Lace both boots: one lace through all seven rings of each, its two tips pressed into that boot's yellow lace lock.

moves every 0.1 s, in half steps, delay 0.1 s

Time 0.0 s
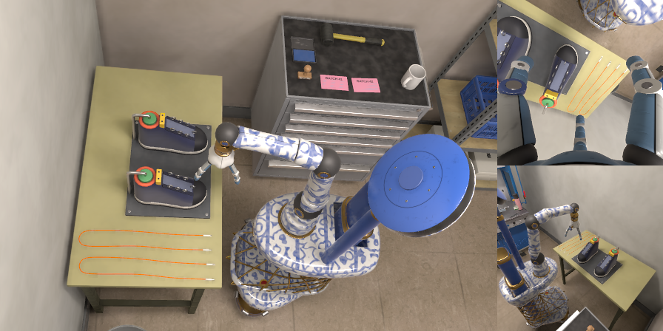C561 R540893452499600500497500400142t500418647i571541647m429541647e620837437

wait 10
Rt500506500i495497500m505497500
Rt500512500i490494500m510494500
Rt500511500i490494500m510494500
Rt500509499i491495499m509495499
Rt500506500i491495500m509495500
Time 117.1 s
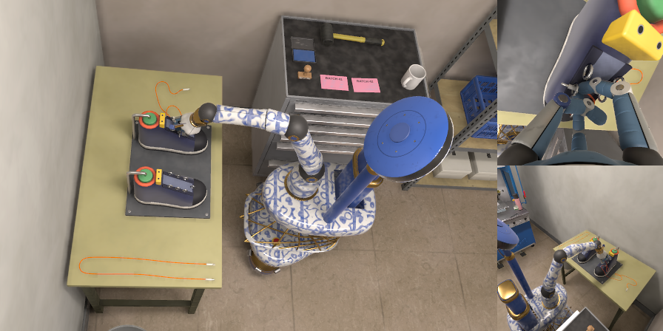C561 R505949519461591517511487598013t500528601i508501635m492501635e609883495

hold
hold
Rt500499500
Ri493499496m507499496
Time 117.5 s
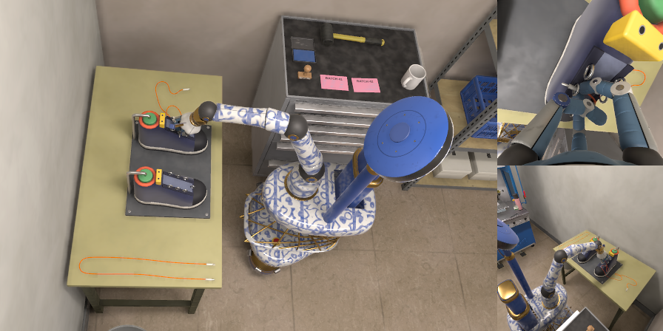C561 R505949519462591515510488599013t500528601i508501635m492502635e609883495

hold
Rt500500499
hold
Rt500499500
Ri503502502m497502502
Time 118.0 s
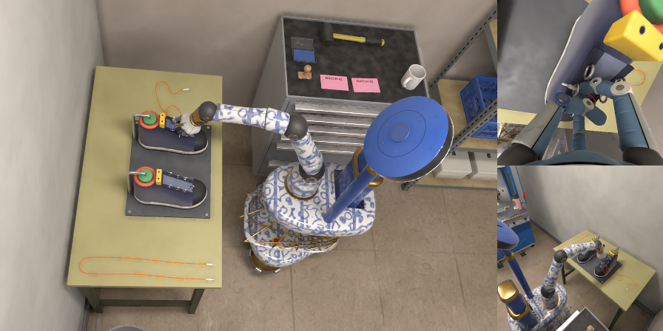C561 R505949519462591515510488599013t500527600i508501635m492502635e609883495

Rt500499500i502501500m498501500
Rt500500499
Ri504502502m496501502
Rt500500498m496502502
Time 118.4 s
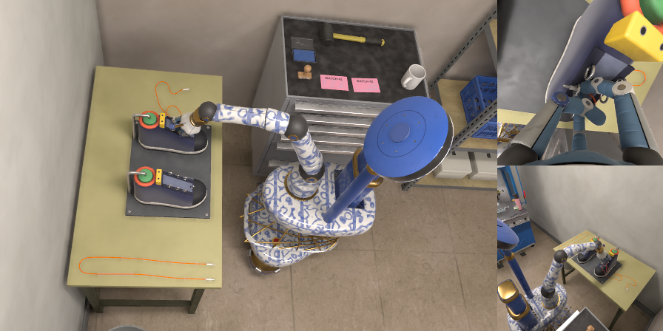C561 R505949519462591515510488599015t500526600i509503636m490503635e609883495

Ri503503502
Rt500500499i503503502m497503502
Rt500501500i502504502m497503502
Ri502505502m497503502
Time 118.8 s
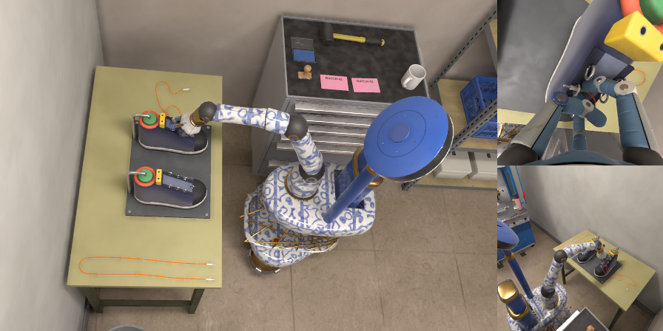C561 R505949519462591515510488599021t500527598i513505638m486506638e609883495

Rt500500499i502504502m497503502
Rt500499501i503503502m497503502
Rt500499501i504502502m496502502
Rt500499500i505500502m496502502
Rt500490514i492495493m513494492
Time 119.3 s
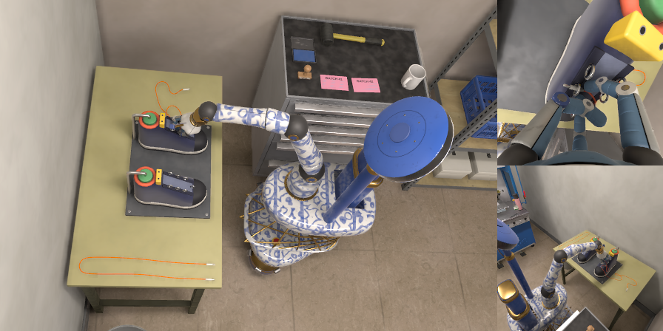C561 R505949519462591515510488599025t500527599i513508638m482509641e609883495

R503496500t500464532i495497493m509496492
R506490500t500461530i501501493m503500492
R511480500501498499500t500470518i506504498m496503497
R516476499504490499500t500480509i504504499
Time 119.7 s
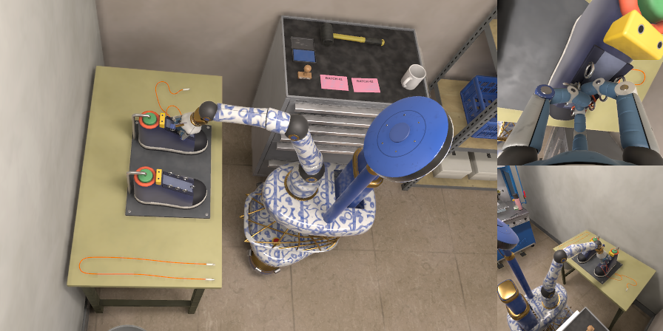C561 R506948519461591515510488599001t500501624i511505633m489506634e609882495

R514480498511472498500t500489505
R511482498520454495500t500496502
R506488497529436493500
R502494496536422492500t500501499
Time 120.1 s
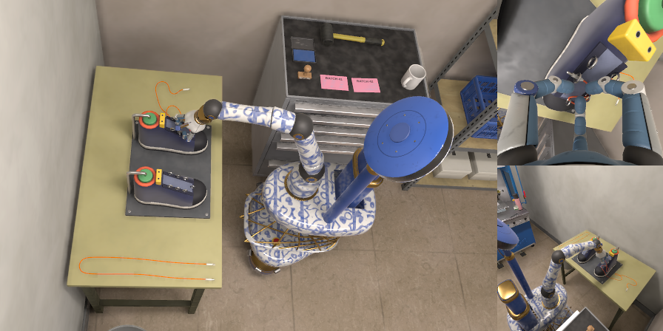C561 R509943519460591515490480597019t500481633i515509632m485509633e613881495

R502494496537418490500
R503494494539416489500
R502498496540416490500
R500500494541416492500
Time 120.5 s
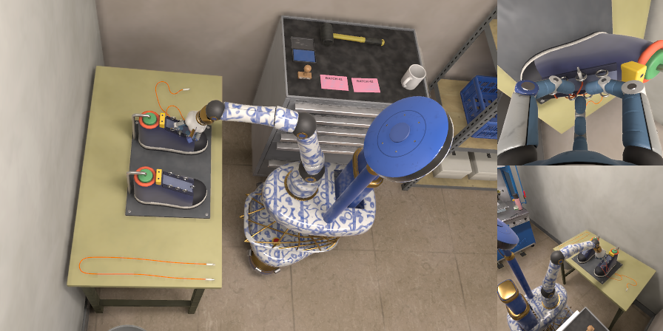C561 R509942518458589515436458565019t500482633i515509632m485509633e616880496

R500500494543418491500
R500500494543418491500
R500502494542418489500
R500504494544420489500
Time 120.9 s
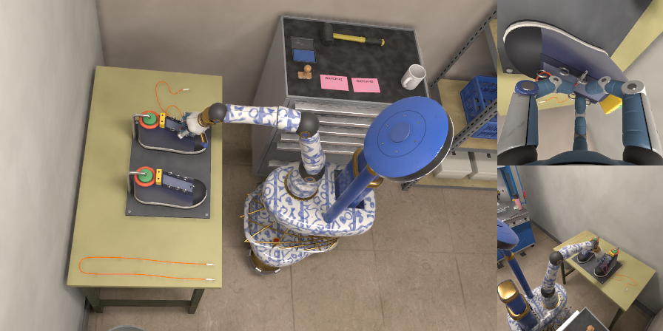C561 R509942516454587516412453500019t500482633i515509632m485509633e618879497

R500504494546420491500
R500504494546420491500
R500504494547420489500
R497504494547420489500
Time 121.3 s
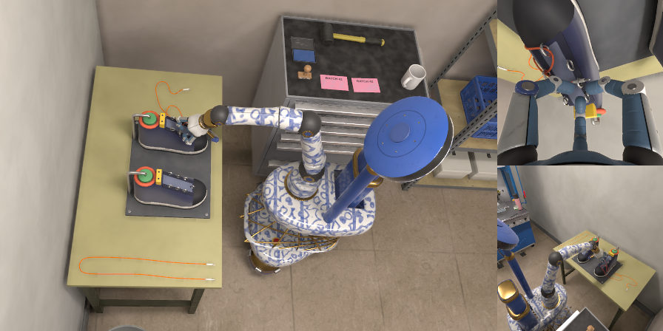C561 R509943515450585517429471435019t500482633i515509632m485509633e620878497

R499504496544424489500
R502502496543432491500
R500502494534448493500
R500502497521466494500
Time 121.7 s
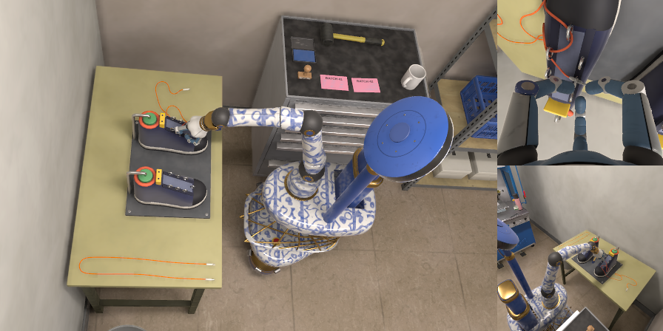C561 R509944514448583517476504403019t500482633i515509632m485509633e622878498

R500500500509484498500
R500500500503496500500
hold
hold
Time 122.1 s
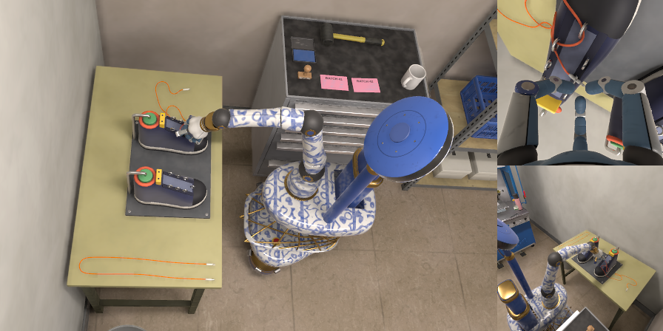C561 R509944514447583517492515401019t500482633i515509632m485509633e622878498

Rt500506504
Rt500511504
Rt500517496
Rt500522487
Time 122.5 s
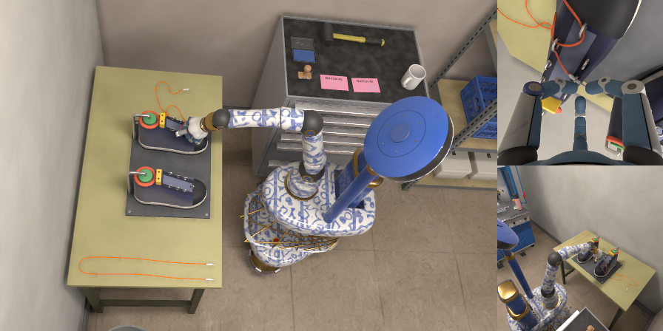C561 R509944514447583517492515401014t500490636i515509632m485509633e622878498

Rt500521485
Rt500519483
Rt500517482
Rt500515482
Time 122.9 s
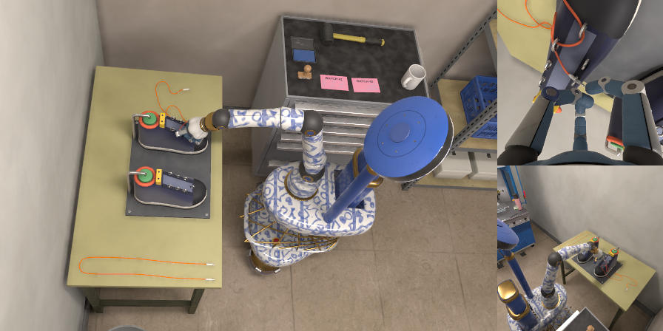C561 R509944514447583517491515401017t500515618i515509632m485509633e622878498

Rt500510487
hold
hold
R498502504497504500500
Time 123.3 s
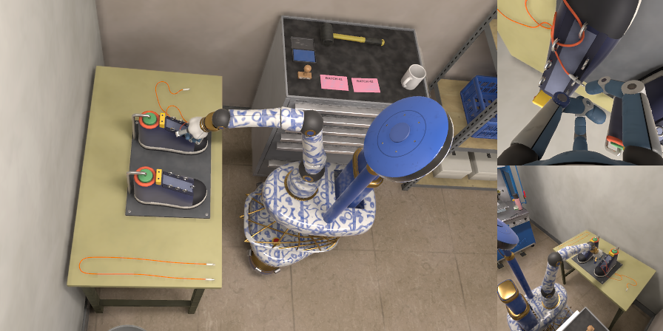C561 R509944514447583517491515401025t500528602i515509632m485509633e622878498

R495506507494508500500
R490512509492512500500t500500501
R487518509492512500500
R488518505493508501500
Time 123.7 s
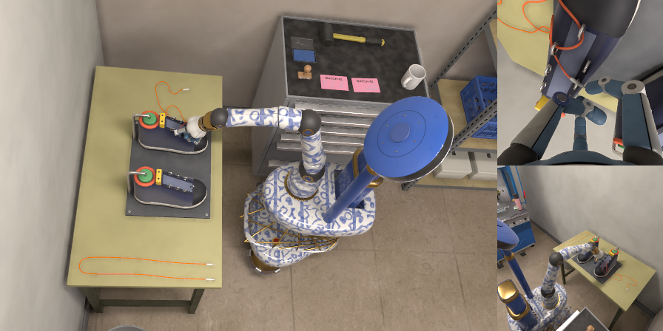C561 R507946515448584517485510402025t500528602i515509632m485509633e620878499

R491516502496504501500
R493510501t500500498
R494506500
Rt500500498
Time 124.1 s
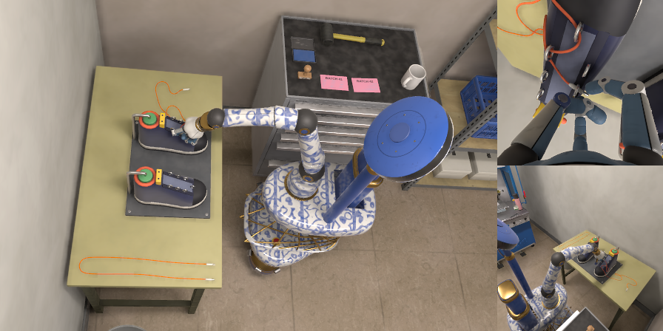C561 R505949516448584516482507402025t500528602i515509632m485509633e617880500

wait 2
Rt500500501i492495502m508495502
Rt500500502i492495501m509495500
Ri491495499m509494498
Ri489494495m511493494
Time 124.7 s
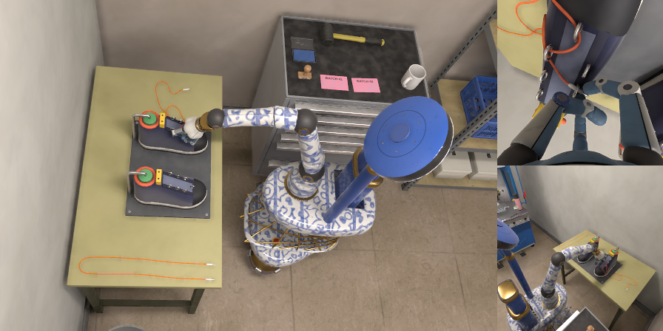C561 R505949516448584516482508402018t500528601i510506634m490506635e617880500

Ri489494494m511493493
Rt500500498m511495493
R500500503i490497495
hold
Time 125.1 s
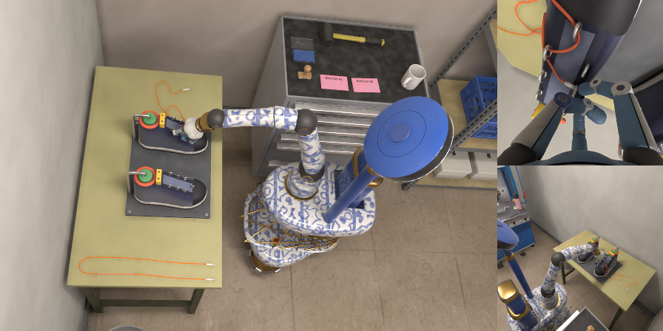C561 R505949515448584516482508402012t500528601i507501633m493501633e617880500

hold
Rm511498493
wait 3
R500500500
R500498492
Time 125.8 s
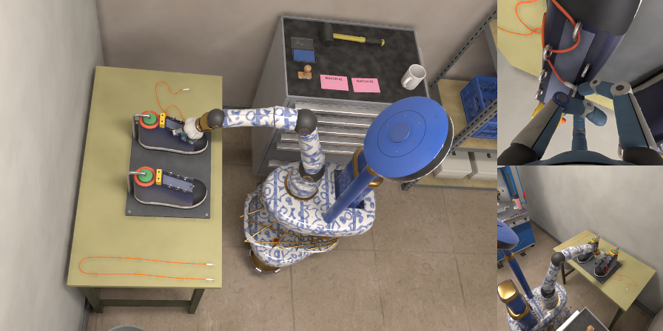C561 R505949515448584516482508402012t500528600i507502634m493502634e617880500

R502492479
R506488465501498499500
R512490448505488490500
R523498436509476481500
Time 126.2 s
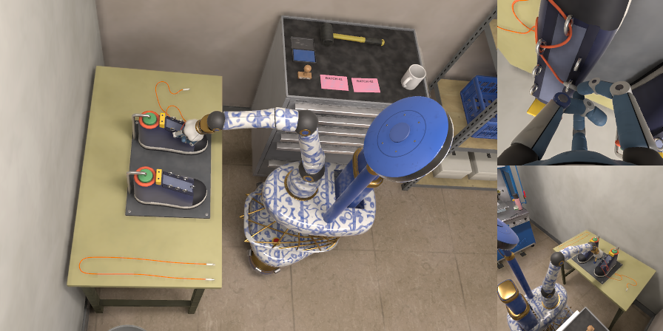C561 R506948511448584516483508402012t500528600i507500634m493501634e618879498

R540516434515452470500
R555534439519432458500
R567550452515418451500e482506516
R575560461511412449500e479508522
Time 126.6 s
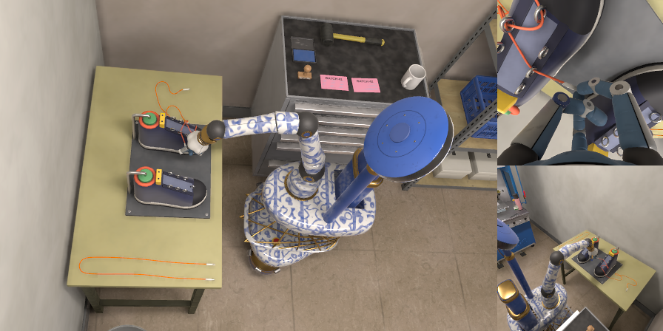C561 R515952497463592511519519404012t500528600i507499634m493501634e617879497

R579566471505410452500
R578566472498412456500
R565568479493428466500
R546566485491450476500
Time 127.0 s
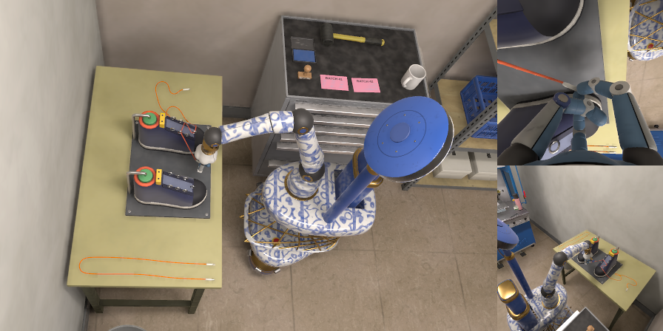C561 R532966489494600501579506439012t500528600i507499634m493501634e613881501

R513556502495474486500
R482542516
R466528523499498499500
R465520524
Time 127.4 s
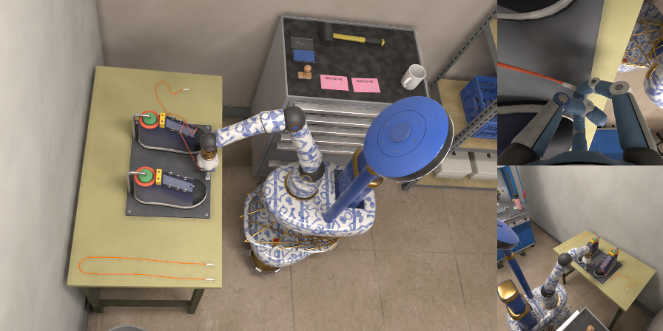C561 R536978489506600498591494459012t500528600i507499634m493501634e606885505

R475514517
R488508508
hold
hold
